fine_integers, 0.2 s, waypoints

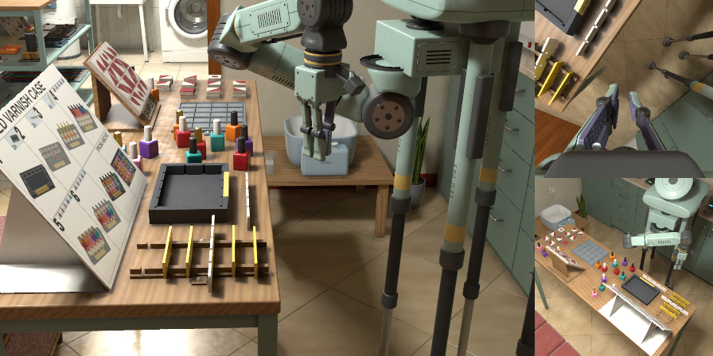R 455 244 151, -1 0 -100, -87 -50 1, 16. Base. Camera 790 1277 562, -21 -89 -40, -97 22 1
45530,24390,15085,27134,-15736,-96,1636,0,0,0

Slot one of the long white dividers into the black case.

48206,23380,14122,25838,-17810,-21,1638,-20,-13,0
